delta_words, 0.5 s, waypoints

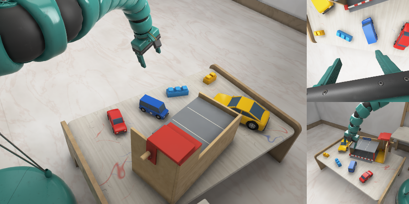R 8 561 880, 21 95 24, -64 32 -70, 82. Camera 1127, 2 68 74, 100 -3 0

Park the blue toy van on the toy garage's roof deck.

R right 20 down 5 away 2 tipaway 1 ccw 10 tipright 1
